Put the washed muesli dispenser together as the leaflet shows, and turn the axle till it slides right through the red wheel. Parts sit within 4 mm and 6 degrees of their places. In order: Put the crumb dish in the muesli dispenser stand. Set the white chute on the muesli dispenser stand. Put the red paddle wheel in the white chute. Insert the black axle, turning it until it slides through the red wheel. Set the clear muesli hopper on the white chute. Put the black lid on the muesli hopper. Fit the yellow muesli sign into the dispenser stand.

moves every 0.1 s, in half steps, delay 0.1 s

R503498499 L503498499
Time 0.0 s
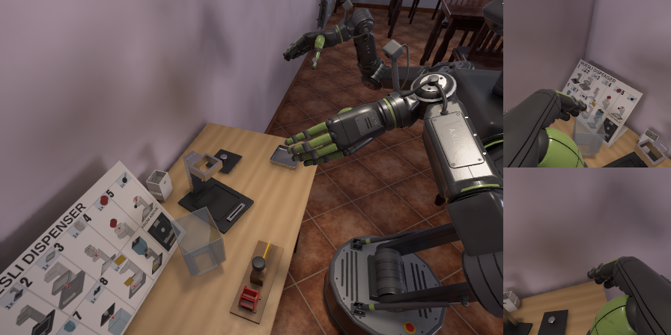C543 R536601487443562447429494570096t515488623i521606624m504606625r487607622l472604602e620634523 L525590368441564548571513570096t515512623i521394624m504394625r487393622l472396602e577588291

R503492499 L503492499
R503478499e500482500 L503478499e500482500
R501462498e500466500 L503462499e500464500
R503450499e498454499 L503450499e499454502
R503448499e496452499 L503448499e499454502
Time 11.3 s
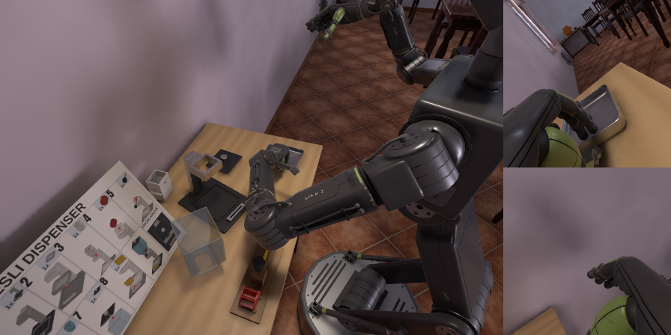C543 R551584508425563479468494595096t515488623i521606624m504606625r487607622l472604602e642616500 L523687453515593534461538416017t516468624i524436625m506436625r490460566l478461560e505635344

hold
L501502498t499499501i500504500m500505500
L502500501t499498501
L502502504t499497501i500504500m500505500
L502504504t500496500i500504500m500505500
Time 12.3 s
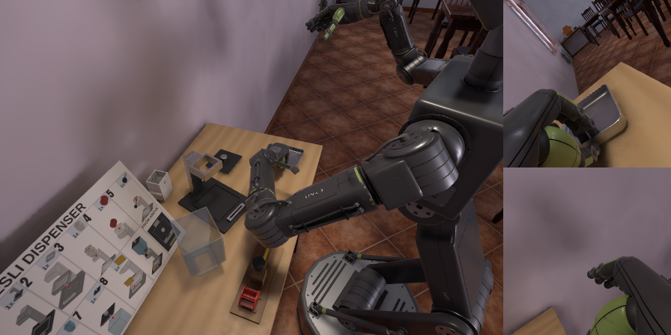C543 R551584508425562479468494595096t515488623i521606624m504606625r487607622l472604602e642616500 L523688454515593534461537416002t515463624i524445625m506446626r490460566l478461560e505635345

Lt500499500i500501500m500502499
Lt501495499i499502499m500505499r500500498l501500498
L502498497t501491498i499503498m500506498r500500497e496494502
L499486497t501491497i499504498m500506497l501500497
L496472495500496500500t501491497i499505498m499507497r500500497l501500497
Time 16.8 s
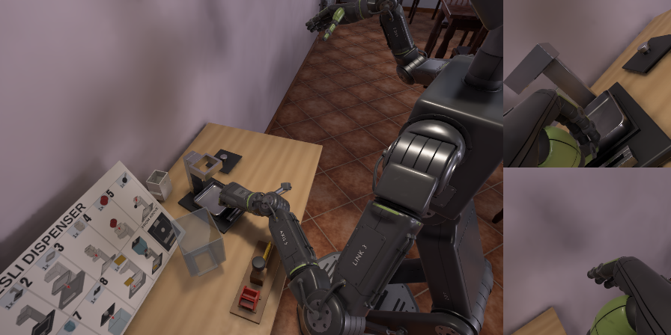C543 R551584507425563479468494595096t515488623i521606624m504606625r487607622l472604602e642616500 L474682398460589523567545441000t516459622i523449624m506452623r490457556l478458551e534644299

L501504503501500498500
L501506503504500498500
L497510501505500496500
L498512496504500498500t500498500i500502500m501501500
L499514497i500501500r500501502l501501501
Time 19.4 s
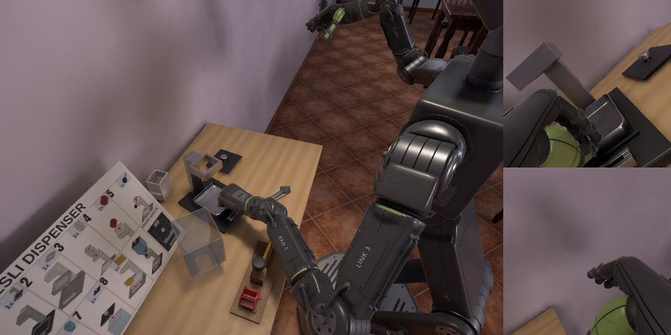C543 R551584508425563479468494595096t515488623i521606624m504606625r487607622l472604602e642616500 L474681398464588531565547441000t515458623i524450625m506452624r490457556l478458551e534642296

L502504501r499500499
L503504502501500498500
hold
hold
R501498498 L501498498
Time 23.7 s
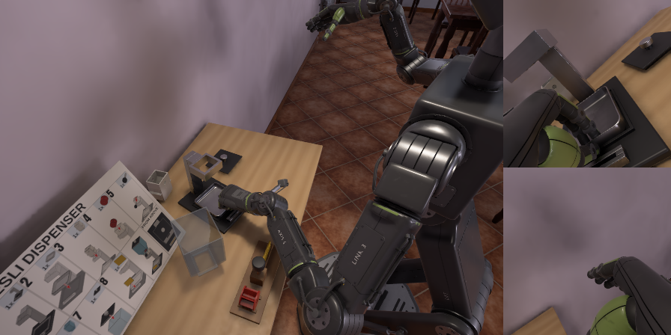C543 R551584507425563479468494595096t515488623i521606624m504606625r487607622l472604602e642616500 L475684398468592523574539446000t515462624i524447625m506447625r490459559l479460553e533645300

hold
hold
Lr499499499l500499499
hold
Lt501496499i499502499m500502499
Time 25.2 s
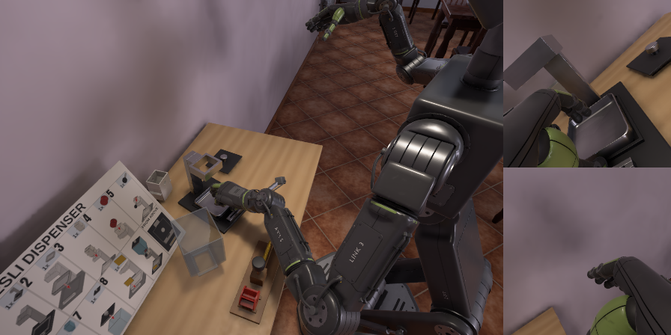C543 R551584508425563479468494595096t515488623i521606624m504606625r487607622l472604602e642616500 L472681400466591524574541446062t516483626i524405626m506406625r490460564l479461557e532645301

Lt501547489
Lt499545489l500500501
Lt501544489l500500501
Lt504544489
Lt503543489r500500501
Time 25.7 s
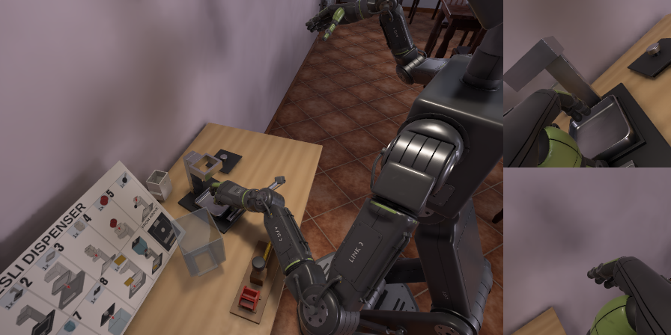C543 R551584508425563479468494595096t515488623i521606624m504606625r487607622l472604602e642616500 L472681400466591525574542447064t516484627i524405626m506405625r490460565l479461559e532645301

L525516485t502542489
L530500484t502541490
L539480493493508500500
L553460507488518507500t501542491
L560448515483524510500t500535492
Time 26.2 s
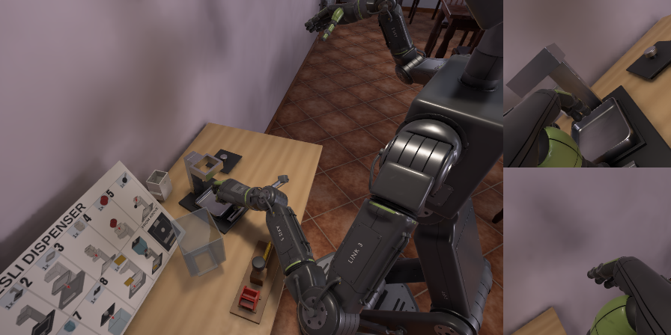C543 R551584507425563479468494595096t515488623i521606624m504606625r487607622l472604602e642616500 L478677399466591522569540441094t519514622i524405625m506405625r490460566l478461559e531642298

L540434527484528516500t497495501
L523430533483528515500t496483505
L513430533483528515500t497483505
L504428529483528515500t499490502
L494428527483528515500
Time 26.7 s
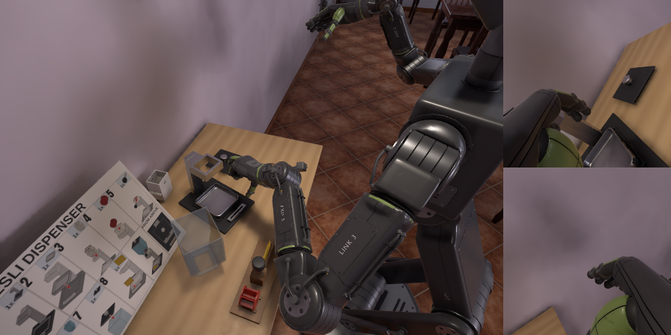C543 R551584508425563479468494595096t515488623i521606624m504606625r487607622l472604602e642616500 L484658407457589517545538419084t515504624i524405625m506405625r490460566l478461559e519634302

L482430526484528516500
L469432525484528516500
L454440524483528515500
L438448523481528514500
L423460520481528514500
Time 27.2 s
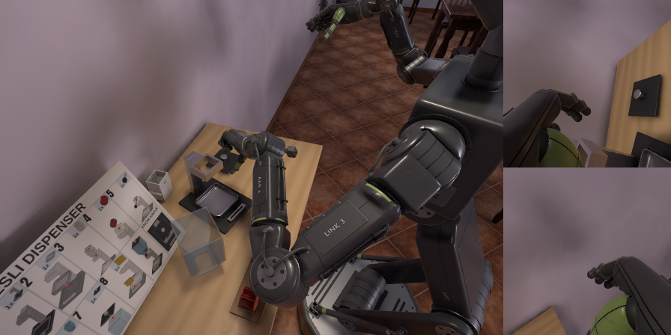C543 R551584507425563479468494595096t515488623i521606624m504606625r487607622l472604602e642616500 L473641414449585515517527405082t515502624i524405625m506405625r490460566l478461559e506622310

L411472517484528513500
L403486511484526513500
L399502506485524511500
L401518503486522510500
L403528499487520508500
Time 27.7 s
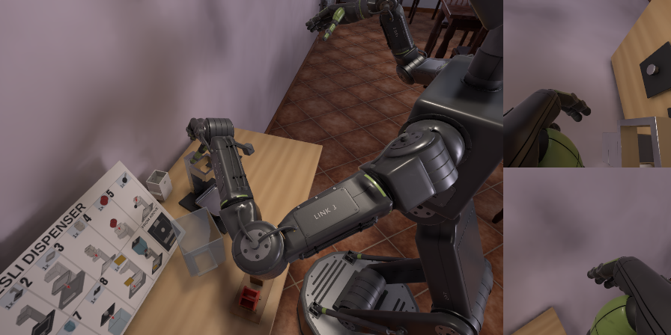C543 R551584507425563479468494595096t515488623i521606624m504606625r487607622l472604602e642616500 L449638418444581515494514401082t515502624i524405625m506405625r490460566l478461559e500617316

L406538496488518507500
L412544493490514508500
L422548490491512506500
L432548490492510504500
L442542492493508503500
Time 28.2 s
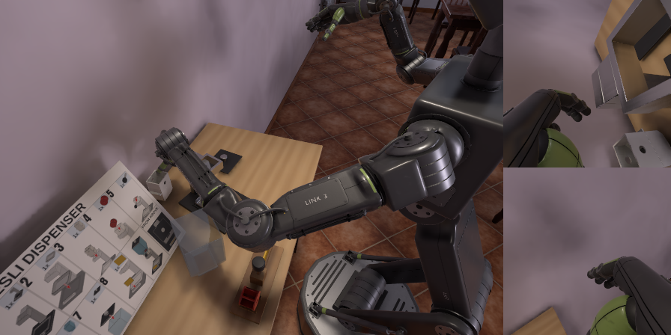C543 R551584507425563479468494595096t515488623i521606624m504606625r487607622l472604602e642616500 L423651417442580515478503402082t515502624i524405625m506405625r490460566l478461559e496617333

L454538493493508503500
L472526495
hold
hold
hold
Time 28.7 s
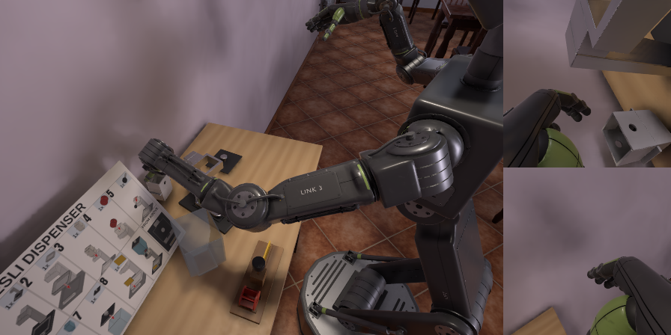C543 R551584507425563479468494595096t515488623i521606624m504606625r487607622l472604602e642616500 L416657416442580515475500403082t515502624i524405625m506405625r490460566l478461559e496617341

L502498497
hold
L503502499t500498500
L510516500500502500500t500494501i499502500m500502500r500499499l500499499
L516532499502502501500t500499500i499500500m501500500r500499500l501500500
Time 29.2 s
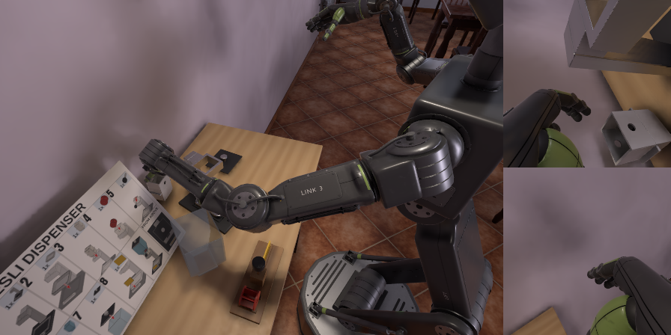C543 R551584507425563479468494595096t515488623i521606624m504606625r487607622l472604602e642616500 L417659416442580515474500403079t515500624i524405625m506405625r490460566l478461559e496618341

L513538499502502501500t500495500i500502500m500503500r500500499
L506538499502502501500t500501500i501500500m500501500r500500501
L496534502t500496500i500503500m500503500r500500499
L486526503t500502500i500501500m500501500r500500501
L488516504500502500500
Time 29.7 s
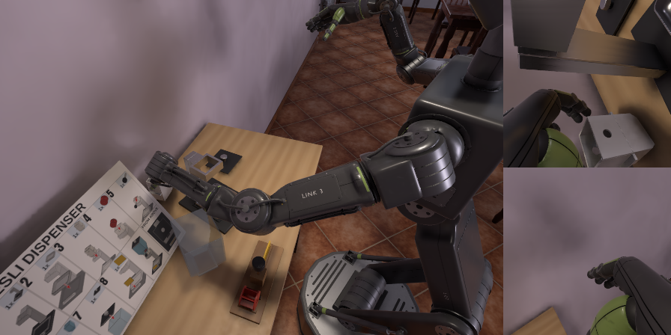C543 R551584507425563479468494595096t515488623i521606624m504606625r487607622l472604602e642616500 L416669416442579517473501404073t515496625i524408625m506408625r490460566l479461559e498622344

L492512502
hold
hold
L501496498r500500499
hold
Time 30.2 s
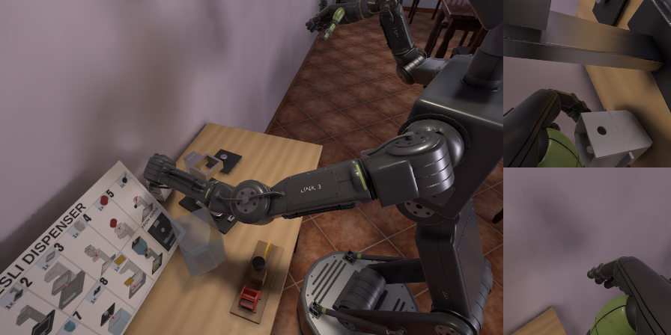C543 R551584507425563479468494595096t515488623i521606624m504606625r487607622l472604602e642616500 L415671417442579517472501404076t515498625i524408625m506408625r490460566l479461559e498622348

hold
L506496499t500496500i500505500m500505500
hold
L504496498i500505500m500505500
L506494499t500496500i500505500m500505500
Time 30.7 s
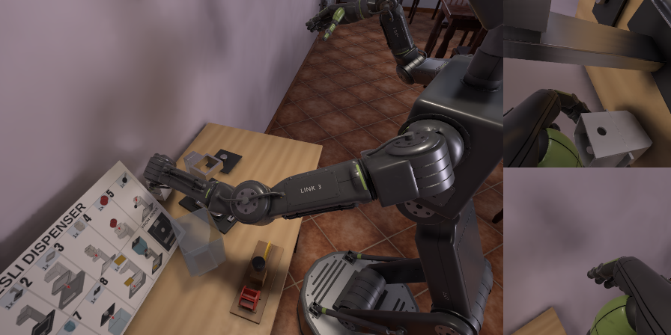C543 R551584507425563479468494595096t515488623i521606624m504606625r487607622l472604602e642616500 L415671417442579517472501404067t515495625i524412625m506413625r490460566l479461559e498622348

Lt500496500i500505500m500505500
Li500505500m500505500
Lt500496500i500505500m500505500
Lt500496500i500505500m500505500
Lt500501500i500501500m500501500
Lt500492500i500503500m500503499r500500499
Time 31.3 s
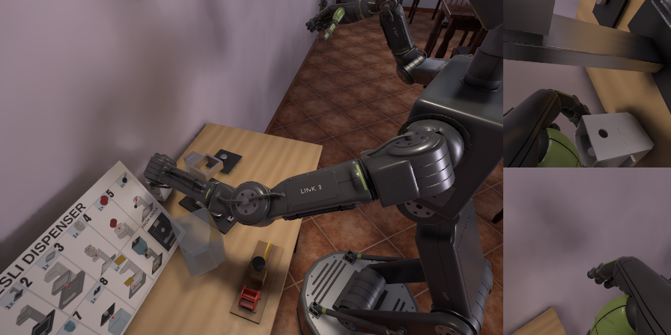C543 R551584507425563479468494595096t515488623i521606624m504606625r487607622l472604602e642616500 L416671417442579517472501404058t515492625i524419626m506419626r490460566l479461559e498622347

Lt500484498i499506499m500506498r500500497l500500498
L503494499t501478498i499509499m500509498
L503482499m500510498r500500497l501500497
L502464497t501479498i499512499m500512498r500500497
L502448487499506502500t501479497r500500497l501499497
L503436478498510503500r500500497
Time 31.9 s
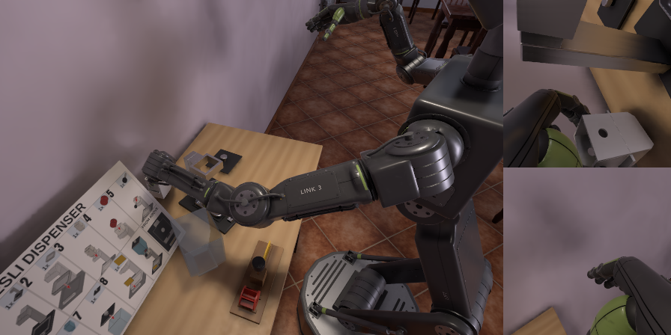C543 R551584507425563479468494595096t515488623i521606624m504606625r487607622l472604602e642616500 L415665416442579518471500404055t515490625i524420625m507420625r490460561l480461555e497620344

L510420475499512504500
L516408472499514504500r500499497l500500498e491470457
L525402474498516503500e491464457
L536402476498516503500e493466457
L548408480497514501500t501478497r499499498l500499499e499470456
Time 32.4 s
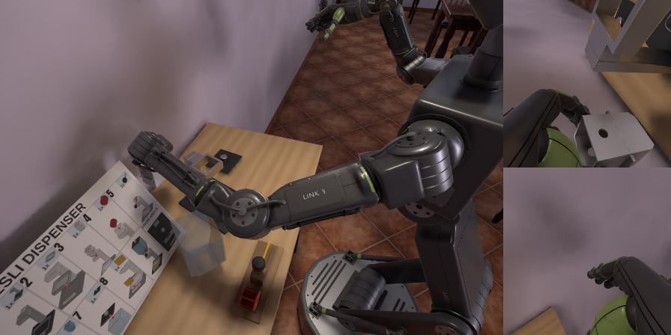C543 R551584507425563479468494595096t515488623i521606624m504606625r487607622l472604602e642616500 L419643410441577524459498409055t515490624i524420626m507420625r491459558l479460553e495614334

L558412482497514501500
L570422487500514500500
L582434490501514498500r500498499l500499499
L588452495499514497500
L591470502499512494500
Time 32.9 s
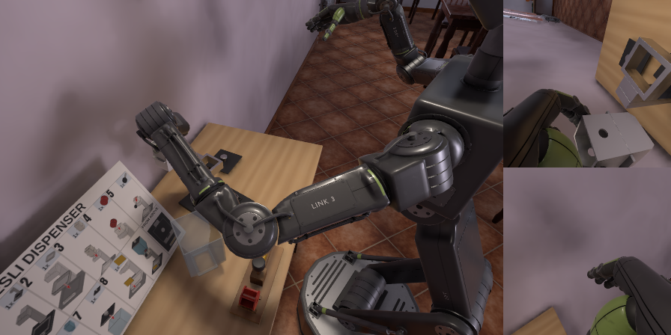C543 R551584507425563479468494595096t515488623i521606624m504606625r487607622l472604602e642616500 L440622406445577531447496415055t515490625i524420626m507420625r490457556l478459551e497607318

L583488506502510494500
L574502509502508494500
L561506510502506494500
L548506508502504494500
L528504505
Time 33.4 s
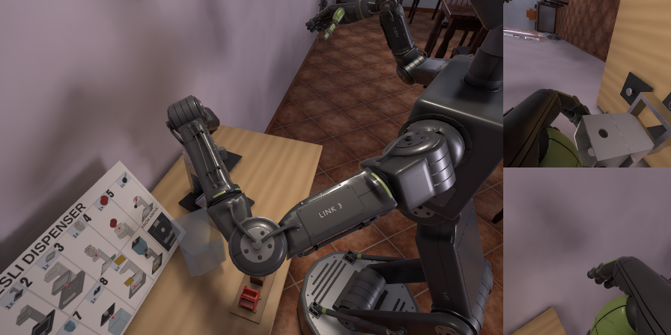C543 R551584507425563479468494595096t515488623i521606624m504606625r487607622l472604602e642616500 L458622409451580535441500419055t515490625i524420626m507420625r490457556l478459551e499607312

hold
hold
hold
L507506500502500501500
L514516500503502502500
L511524498
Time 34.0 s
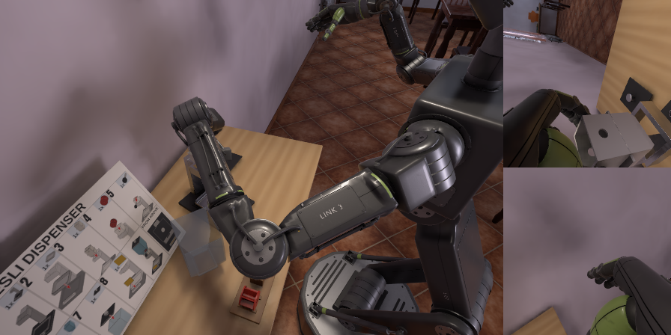C543 R551584507425563479468494595096t515488623i521606624m504606625r487607622l472604602e642616500 L460624409451579536441500419055t515490625i524420626m507420625r490457556l478459551e500608310

L506526499
L503526499e503502495
L503526499
L501526498
L503528499
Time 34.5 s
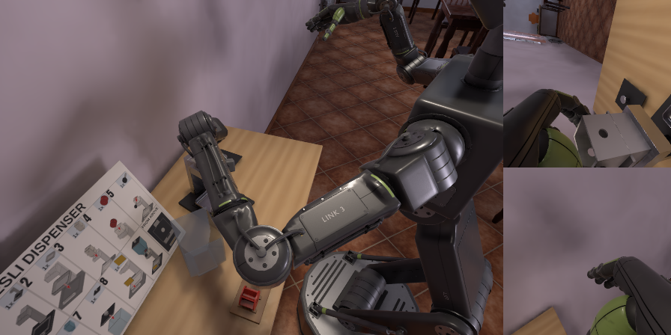C543 R551584507425563479468494595096t515488623i521606624m504606625r487607622l472604602e642616500 L461631409451579537440501420055t515490624i524420626m507420625r490457556l478459551e501609308

L503524499
L503518499
L503510499
hold
hold
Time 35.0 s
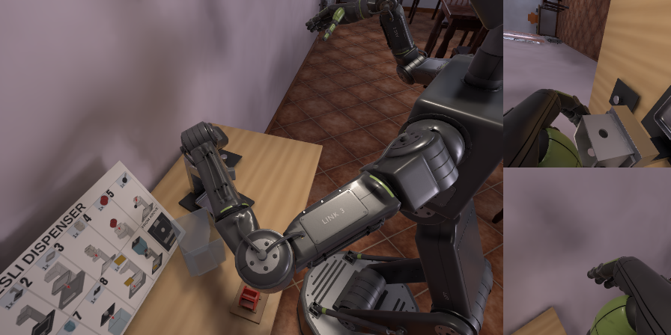C543 R551584507425563479468494595096t515488623i521606624m504606625r487607622l472604602e642616500 L461637409451579537440501420055t515490624i524420626m507420625r490457556l478459551e502611308

Lt501483498i500508499m499508498
Lt500494500i500503500m500503500
L503496499t500501500i500499500m500499500
Lt500503500i500497500m500497500
Lt500504500i500495500m500495500
L504494498t500511500i500487500m500486500r500502504l500500503
L506484495t500508500i500489500m500489500r500501504l500501503
L510472492t500504500r500502507l501502506
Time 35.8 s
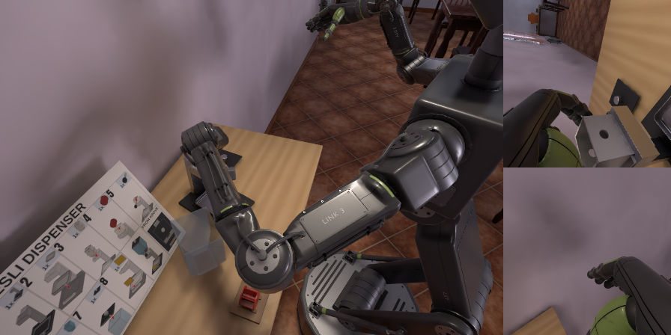C543 R551584507425563479468494595096t515488623i521606624m504606625r487607622l472604602e642616500 L461636409451579537440501420078t515501625i524408626m506408626r490459559l478459553e502610308

L514460490t500499500
L519454486500496500500r500500503l500500503
L526466476499488497500r500500502l500500502
L528484466498478496500r500500502l500500502
L523492460497472493500
